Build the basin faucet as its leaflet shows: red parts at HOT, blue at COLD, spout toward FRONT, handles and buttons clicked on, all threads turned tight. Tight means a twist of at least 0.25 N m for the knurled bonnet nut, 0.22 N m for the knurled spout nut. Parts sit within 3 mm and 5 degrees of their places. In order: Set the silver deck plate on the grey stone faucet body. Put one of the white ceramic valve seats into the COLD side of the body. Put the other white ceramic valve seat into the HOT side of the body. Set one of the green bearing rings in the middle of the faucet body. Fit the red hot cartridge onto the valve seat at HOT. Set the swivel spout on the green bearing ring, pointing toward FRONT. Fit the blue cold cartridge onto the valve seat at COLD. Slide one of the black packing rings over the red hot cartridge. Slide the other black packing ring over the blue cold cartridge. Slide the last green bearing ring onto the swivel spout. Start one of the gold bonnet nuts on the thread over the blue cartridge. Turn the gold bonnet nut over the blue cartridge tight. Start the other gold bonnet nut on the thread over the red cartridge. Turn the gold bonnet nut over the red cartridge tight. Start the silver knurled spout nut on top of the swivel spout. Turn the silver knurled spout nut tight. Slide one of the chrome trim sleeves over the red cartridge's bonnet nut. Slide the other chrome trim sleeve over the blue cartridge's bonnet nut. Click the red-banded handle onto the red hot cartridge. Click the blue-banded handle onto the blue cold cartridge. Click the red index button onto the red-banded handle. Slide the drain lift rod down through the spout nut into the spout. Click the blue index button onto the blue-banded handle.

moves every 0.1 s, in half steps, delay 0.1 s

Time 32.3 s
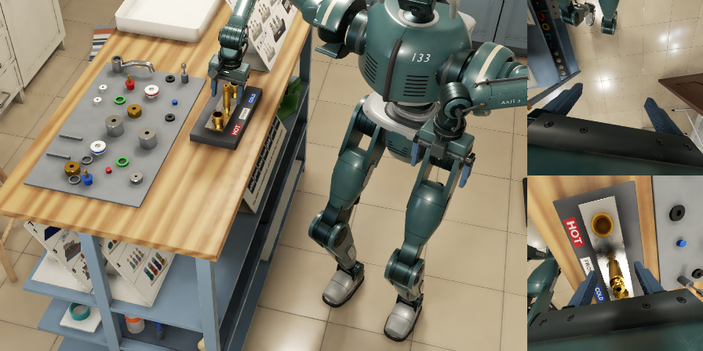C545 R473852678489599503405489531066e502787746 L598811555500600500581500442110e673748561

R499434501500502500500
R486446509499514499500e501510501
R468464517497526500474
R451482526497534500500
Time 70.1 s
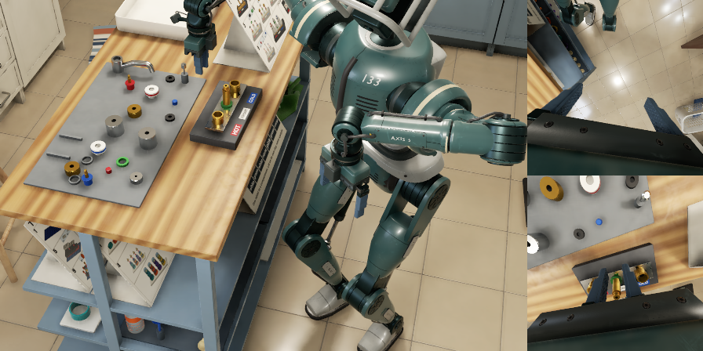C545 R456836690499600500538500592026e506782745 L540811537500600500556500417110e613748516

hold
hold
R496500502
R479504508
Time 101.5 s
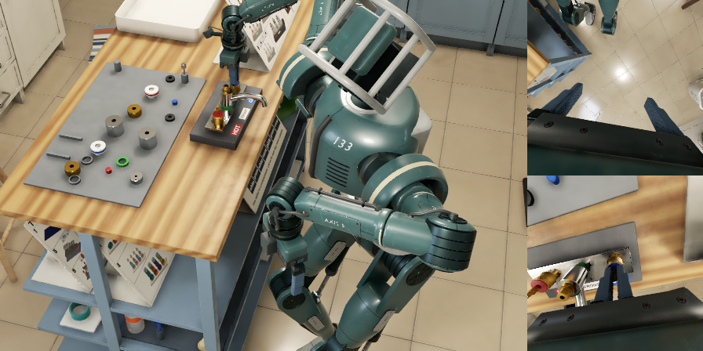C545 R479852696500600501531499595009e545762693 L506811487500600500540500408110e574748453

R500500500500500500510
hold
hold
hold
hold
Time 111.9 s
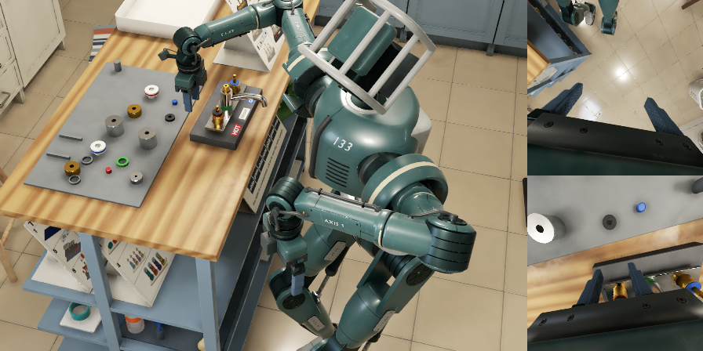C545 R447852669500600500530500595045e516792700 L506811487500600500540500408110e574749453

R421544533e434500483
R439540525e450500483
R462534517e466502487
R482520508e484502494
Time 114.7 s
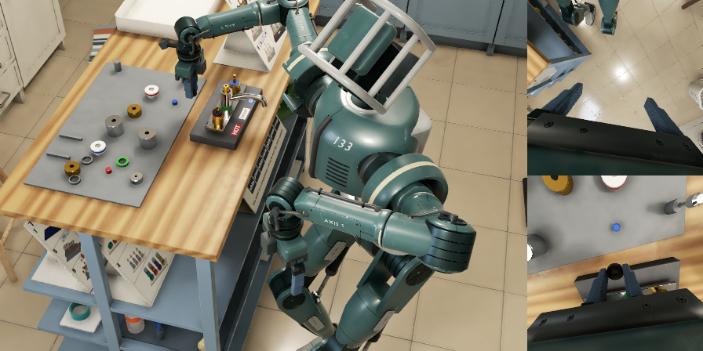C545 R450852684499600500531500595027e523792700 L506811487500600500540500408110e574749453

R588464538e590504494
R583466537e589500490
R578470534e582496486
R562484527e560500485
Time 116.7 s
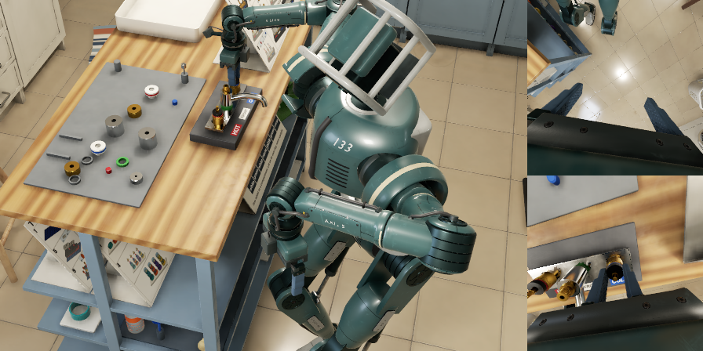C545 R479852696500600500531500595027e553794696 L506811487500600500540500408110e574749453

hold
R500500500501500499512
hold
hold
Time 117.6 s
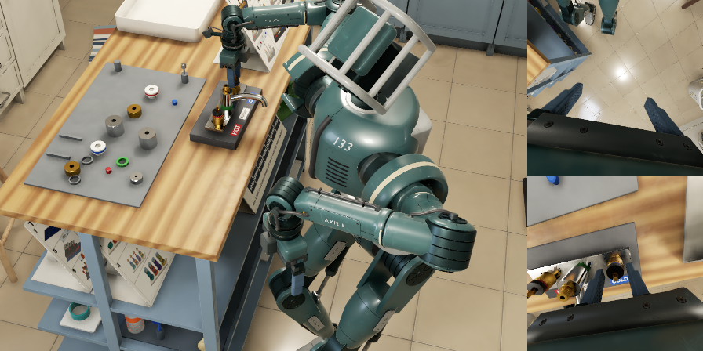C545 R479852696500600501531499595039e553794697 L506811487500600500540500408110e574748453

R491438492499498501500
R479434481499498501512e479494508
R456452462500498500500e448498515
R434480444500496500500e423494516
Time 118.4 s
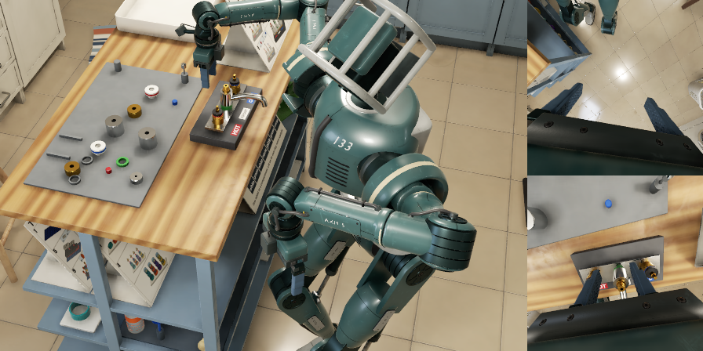C545 R459840679500600501528499596051e533791700 L506811487500600500540500408110e574748453

R424524432500498500500
R424524435
R424522435499498501500
R425522433499498501500
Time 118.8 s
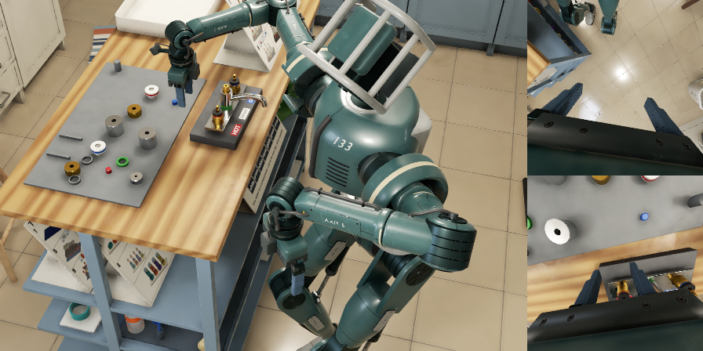C545 R443845665500600501526499596051e511791699 L506811487500600500540500408110e574748453

R424522432499498501500
R424524435500498500500
R424524435500496500500
R425522433
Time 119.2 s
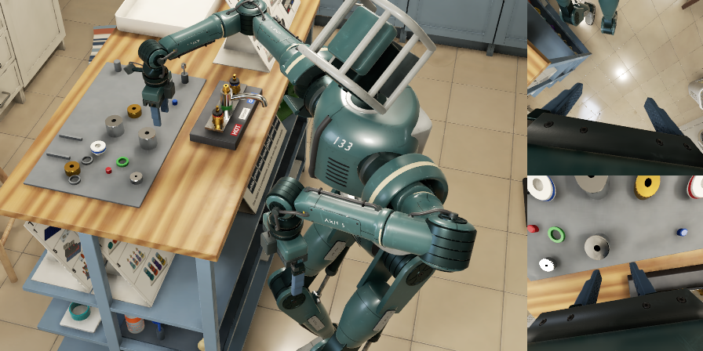C545 R426850651501600500525499597051e491792691 L506811487500600500540500408110e574748453

R425522433500498503500
R425522433500498503500e427502438
R428526436e432506432
R433528443499498501500e444514434
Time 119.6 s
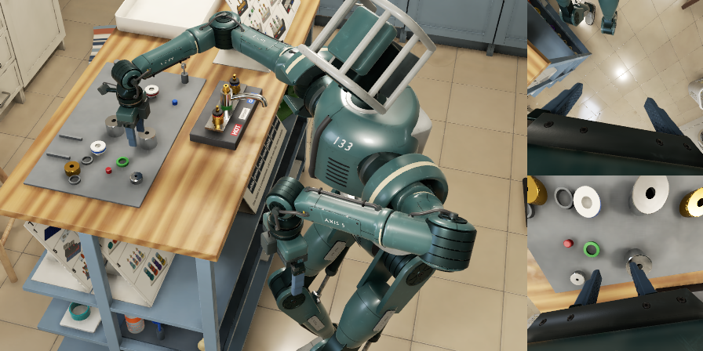C545 R410855637500600500523500597051e474794678 L506811487500600500540500408110e574748453

R455538461500498500500e458512448
R474536478e478508468
R490520493e495510490
Re499502499
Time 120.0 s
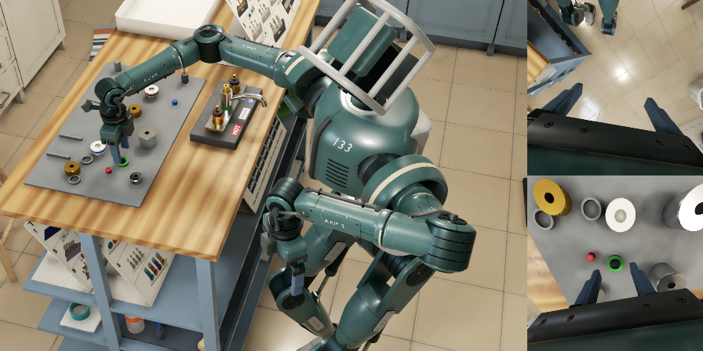C545 R401863629501600500522499598051e464796666 L506811487500600500540500408110e574749453

R500502503
hold
R500502500
R499514501
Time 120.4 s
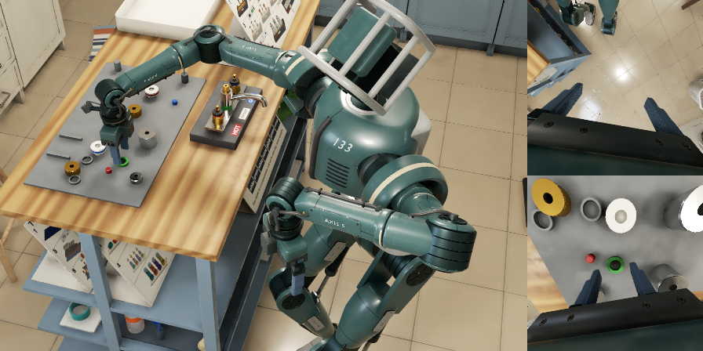C545 R401863629500600500522500598051e464797666 L506811487500600500540500408110e574749453

R499528501
R499532501
R500526503499498501478
R500516500
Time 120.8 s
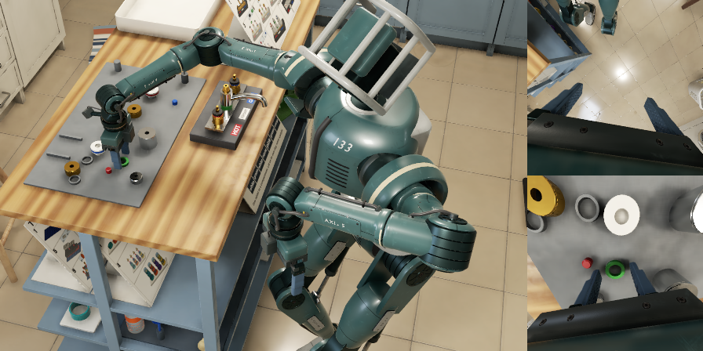C545 R401868630500600500522500598051e464798666 L506811487500600500540500408110e574749453

R500506500501500501500
R500502500
hold
hold
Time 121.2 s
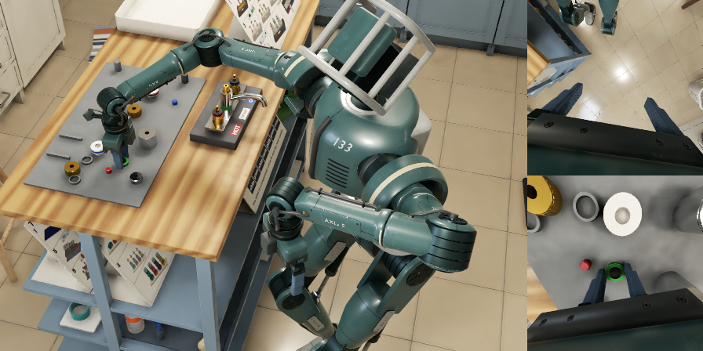C545 R401870630499600501521500598033e464799666 L506811487500600500540500408110e574749453

R500500500500500500495
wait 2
R501478501
R504456504
R522436515500502500500
R542430528499504499500
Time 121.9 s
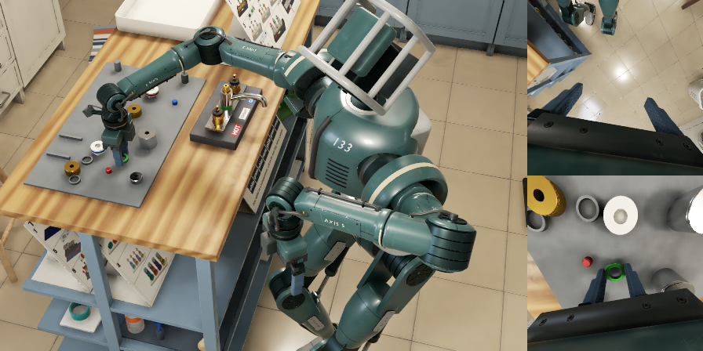C545 R401865630499600501522500598033e465798667 L506811487500600500540500408110e574749453

R561440543
R574456552501502499500
R581470556501502499500
R584476556500504497500
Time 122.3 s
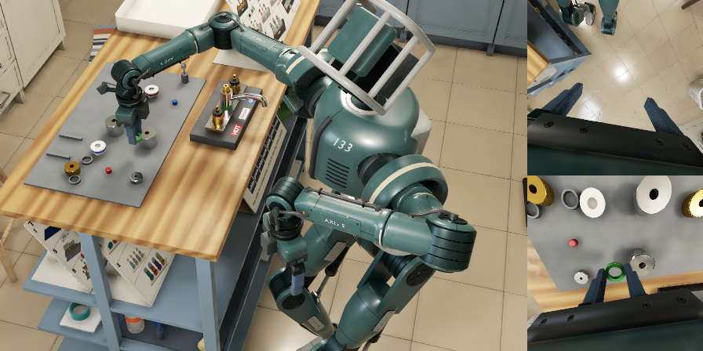C545 R413853638499600501524500597033e475794679 L506811487500600500540500408110e574749453

R584478556
R586478558500502500500
R586478558500502500500
R584476559500504497500
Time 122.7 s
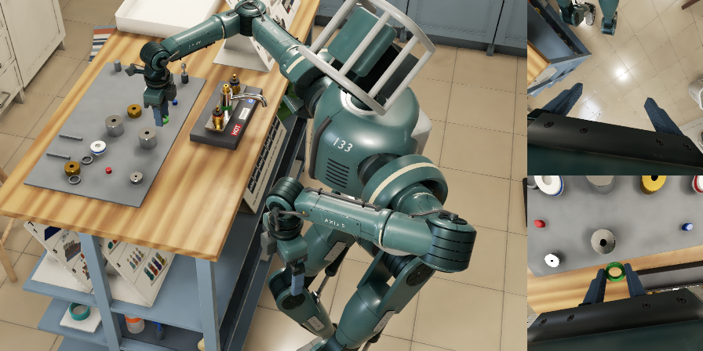C545 R432848650499600501526500597033e493792692 L506811487500600500540500408110e574749453

R583478558
R584478556
R586478558500502500500
R586476558500504500500e607502512
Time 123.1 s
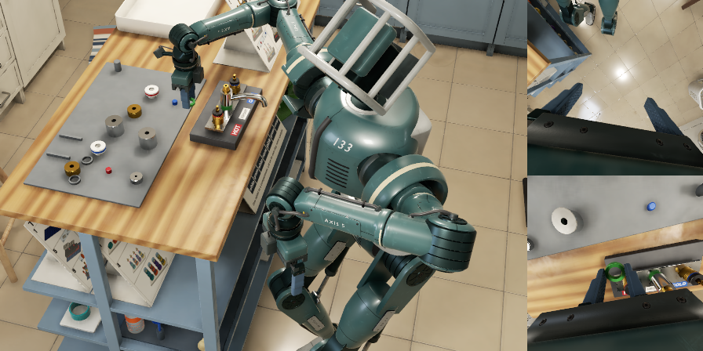C545 R450842662500600501527500596033e514791699 L506811487500600500540500408110e574749453

R583478555e601508503
R577482552500502497500e596506496
R560492542e575504493
R541502527500502500500e549504491
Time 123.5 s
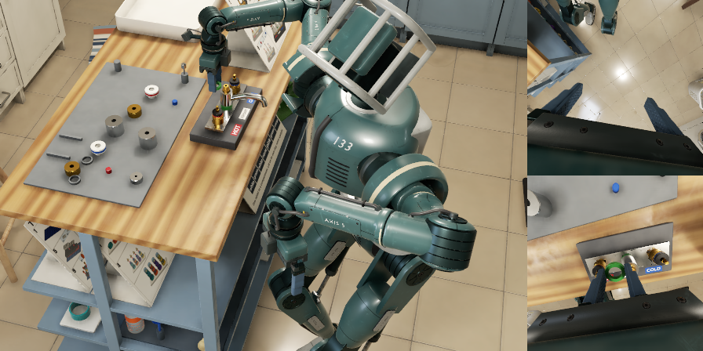C545 R468838674499600500529500596033e537792700 L506811487500600500540500408110e574748453

R520506513
R506502505
R500500500501500499500
R500500500
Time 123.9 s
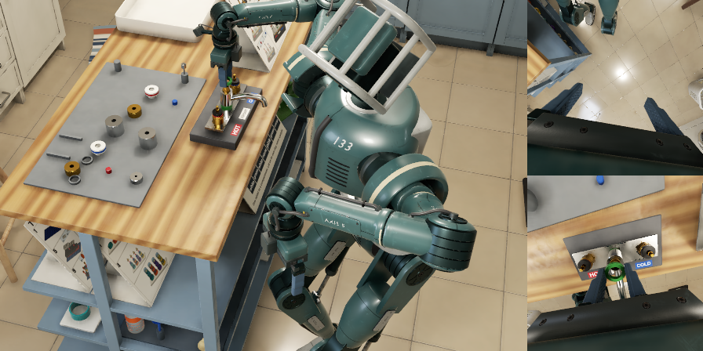C545 R473838678499600500530500595033e544793699 L506811487500600500540500408110e574748453

R500502500
R499512501
R499524501
R499528501
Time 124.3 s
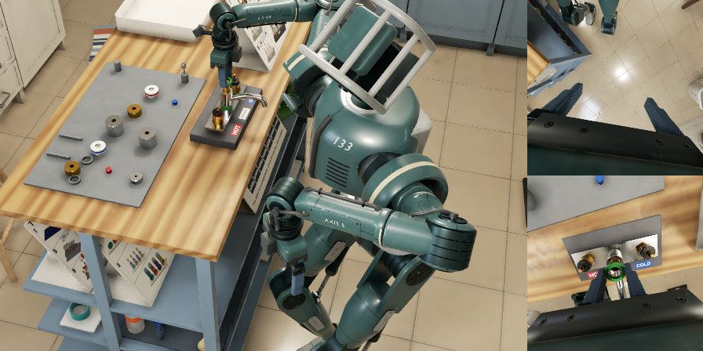C545 R473839678500600501530499595033e544792699 L506811487500600500540500408110e574748453

R500528500
R500524500
R500518500
R500510500
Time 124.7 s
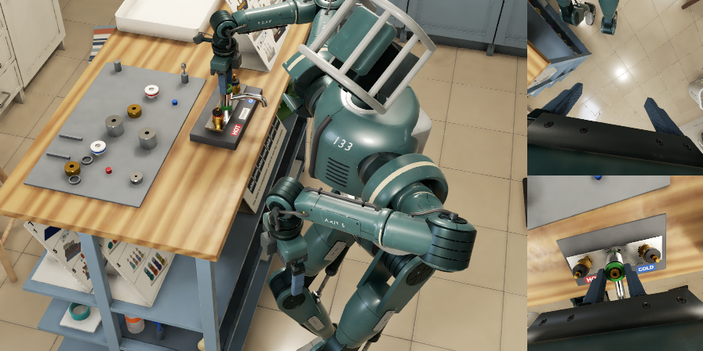C545 R473845678500600501530499595033e544792699 L506811487500600500540500408110e574748453

hold
hold
R500502500499500499511
hold
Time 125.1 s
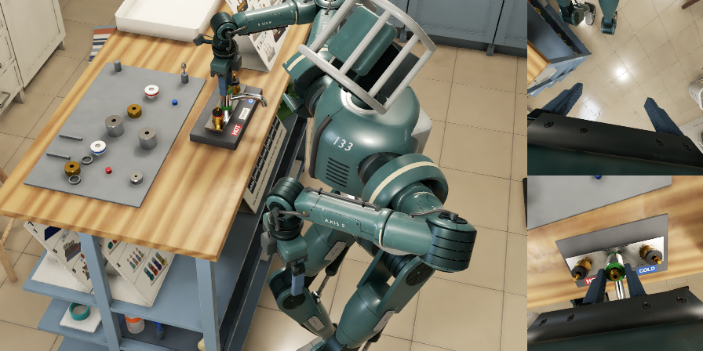C545 R473846678499600501530499595033e544792699 L506811487500600500540500408110e574748453

hold
hold
hold
hold
R500478500e497504500
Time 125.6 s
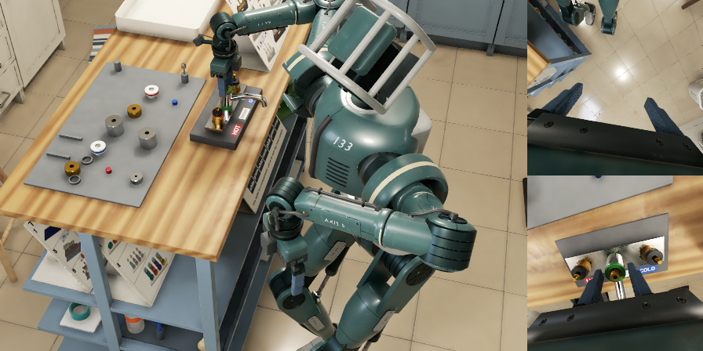C545 R473846678500600500530500595044e544792699 L506811487500600500540500408110e574748453

R494458500500498500513e490504502
R463466501500488500500e458500507
R427490503500478500500e424496511
R404512504500474500500e404494509
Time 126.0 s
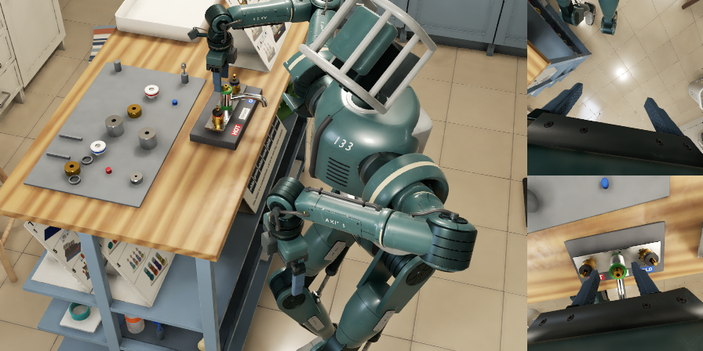C545 R468840678500600500524500597057e541792699 L506811487500600500540500408110e574748453

R398524504500474500500e404496504
R398528504500476500500e401498495
R397530505501476501500e405498488
R397532505501476501500e405500482
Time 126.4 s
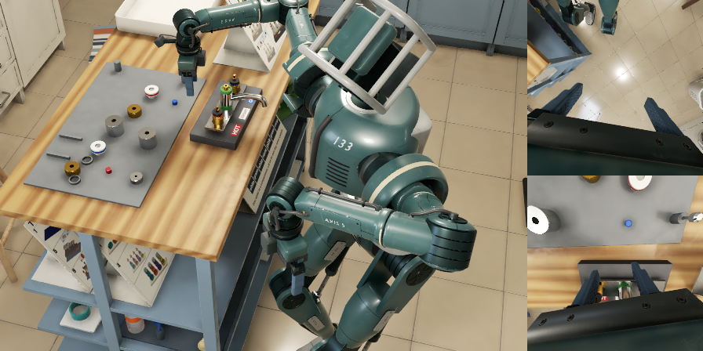C545 R446845679501600500506500600057e519791700 L506811487500600500540500408110e574748453

R397532505501476501500
R397530505500476503500
R397530505500476503500
R400530505501476501500
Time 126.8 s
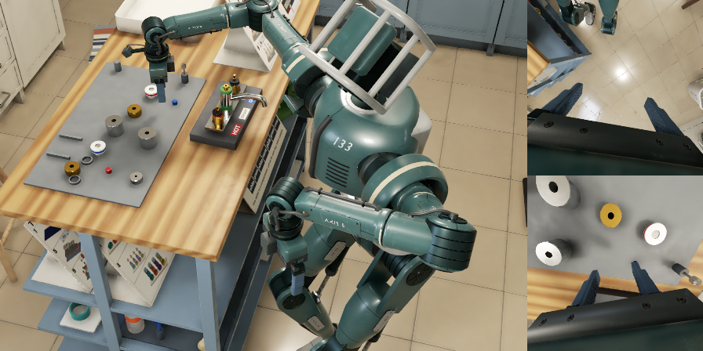C545 R424851681500600500488500599057e499792695 L506811487500600500540500408110e574748453

R405530505501476501500
R427528503501480501500
R453526503500486503500
R477516504
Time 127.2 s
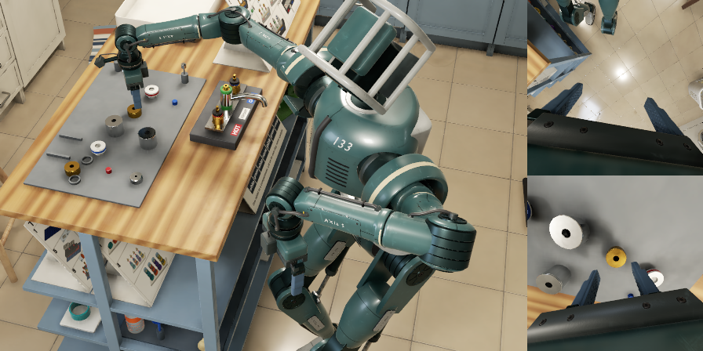C545 R406858681501600500472500596057e480794684 L506811487500600500540500408110e574748453

R493506502501498501500
hold
hold
R500522503
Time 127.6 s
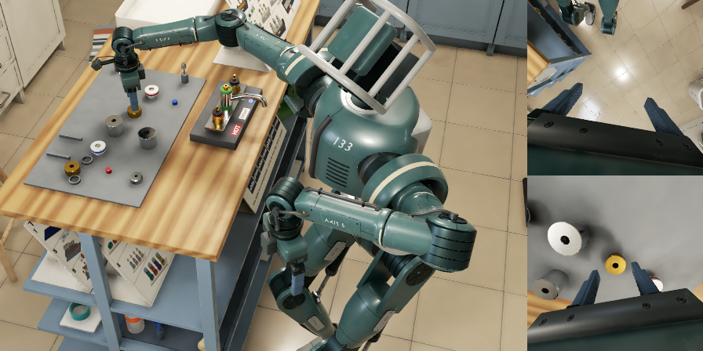C545 R404859682500600500470500595057e478795682 L506811487500600500540500408110e574748453

R500544503
R500548500e494504495
R500538500500500500477
R500522500
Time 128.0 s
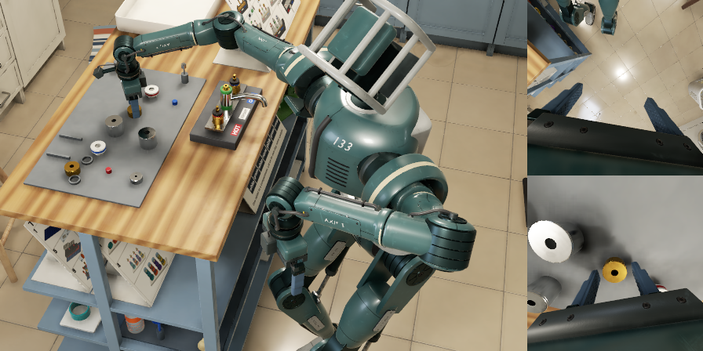C545 R404867682500600500470500595057e477796681 L506811487500600500540500408110e574748453

R500512500
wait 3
R500500500500500500492
hold
hold
R504480501500498500500
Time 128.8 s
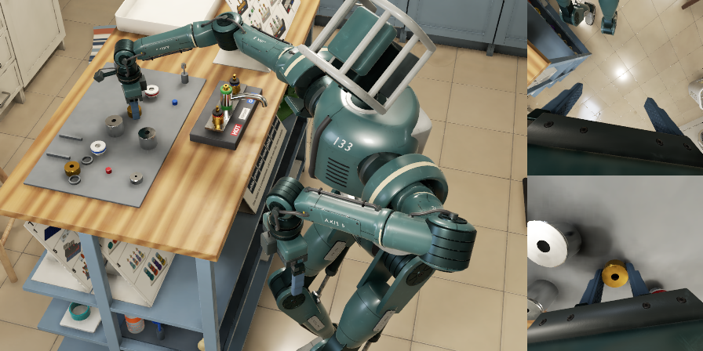C545 R404869682500600500470500595040e476796680 L506811487500600500540500408110e574748453

R513462504500494500500
R540454510500486500500
R570458513500480500500
R587462518500478500500
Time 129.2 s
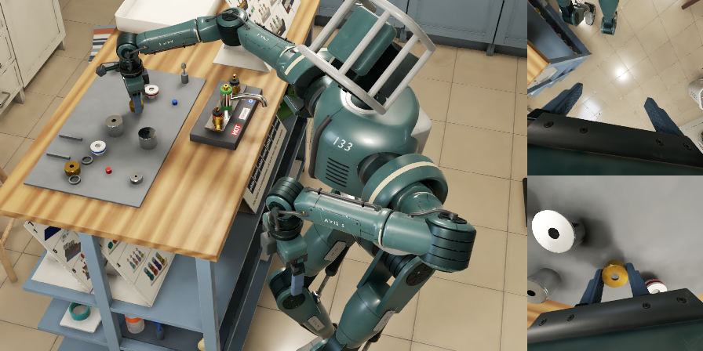C545 R408863683500600501465499594040e481794685 L506811487500600500540500408110e574748453

R591466519500478500500
R594470519499478499500
R595472518499478499500
R595472518500478497500
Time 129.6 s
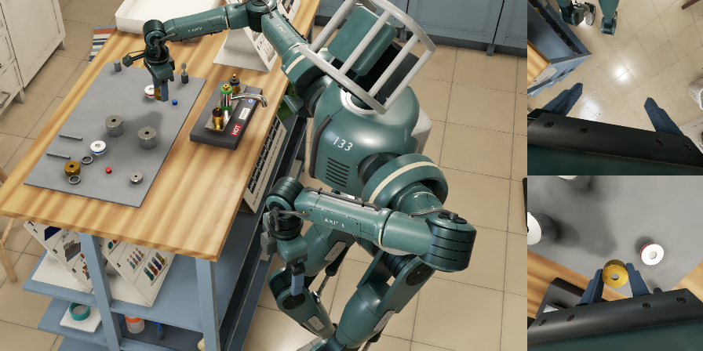C545 R427856686499600501450499587040e501792696 L506811487500600500540500408110e574748453

R594470519500478497500e593496521
R596470521500478497500e598500515
R597472519499476499500e599498508
R595472518499476499500e598496501
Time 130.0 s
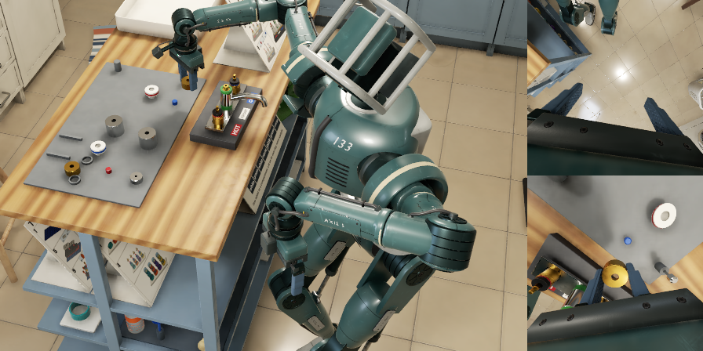C545 R448849690500600501437499577040e522791700 L506811487500600500540500408110e574748453

R594470519500478500500e596496494
R593472518500478500500e593498488
R586476517500480497500e586498484
R567488513500482497500
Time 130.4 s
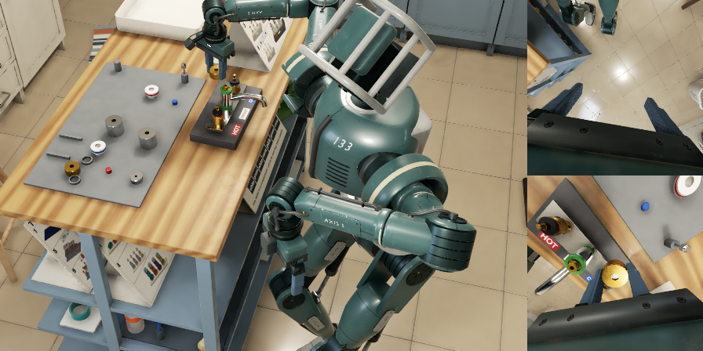C545 R468843694499600501424499566040e543790699 L506811487500600500540500408110e574748453

R546500510499486499500
R523502505
hold
R500500500501500499500
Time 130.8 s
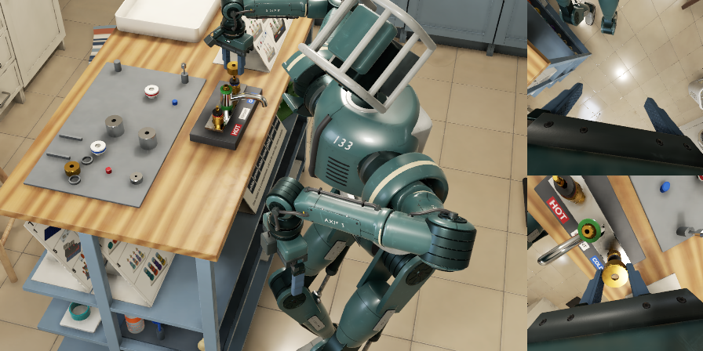C545 R479842696500600500418500558040e553790696 L506811487500600500540500408110e574748453

hold
hold
R500510500
R499524499
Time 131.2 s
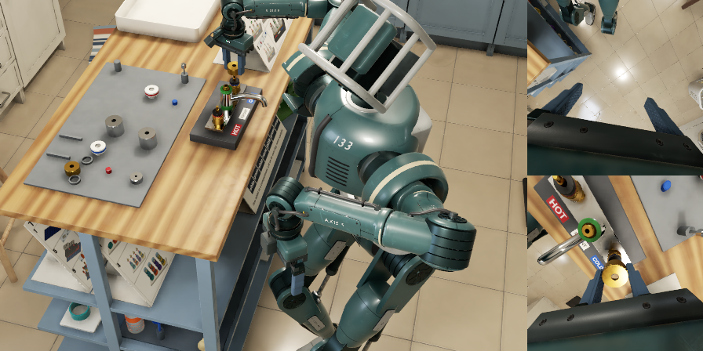C545 R479842696500600501418500558040e553789696 L506811487500600500540500408110e574748453

R499530499
R500528500
R500528500e500508500
R501526499e501514501
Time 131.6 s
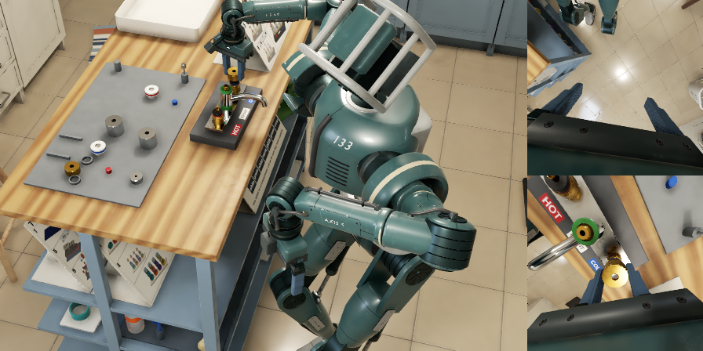C545 R479848696500600501418500558040e553790696 L506811487500600500540500408110e574748453

R500522500e500508500
R500516500
R500510500
hold
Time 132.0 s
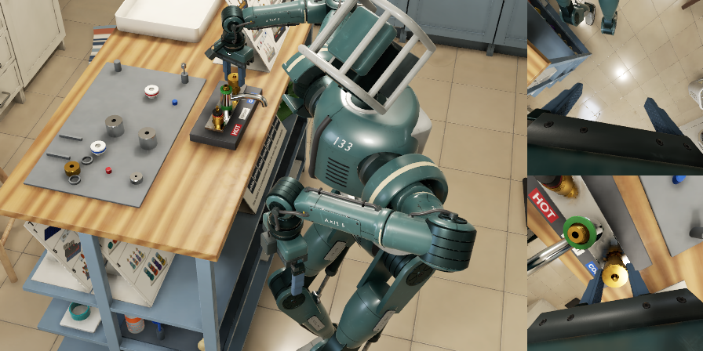C545 R479853695500600500418500558040e553791696 L506811487500600500540500408110e574748453

hold
R500502500501542501500
R500502500501584501500e499504501
R500502500501600501500
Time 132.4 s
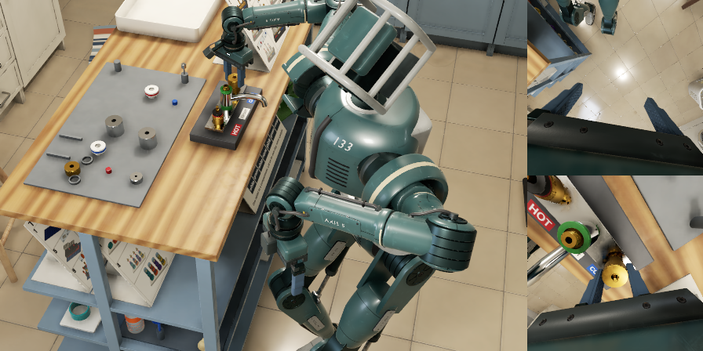C545 R479853695500600500432500573040e553791697 L506811487500600500540500408110e574748453

R499502501501602501500e499510499
R499502501501602501500
R499502501501602501500
R499502501501602501500e500502500
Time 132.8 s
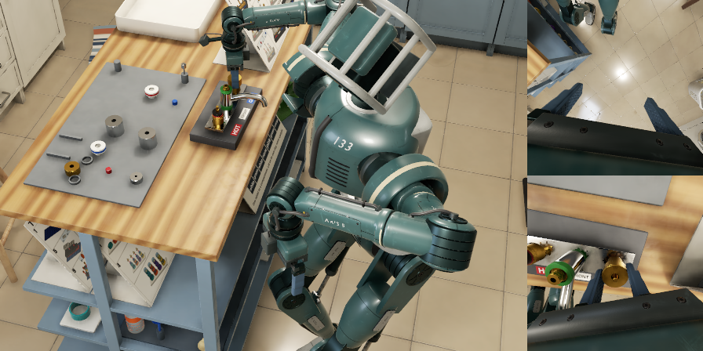C545 R479853695500600500500500600040e553792697 L506811487500600500540500408110e574748453

R499502501501602501500
R499502501501602501500e501510499
R499502501501600501500
R499502501501600501500e500504500
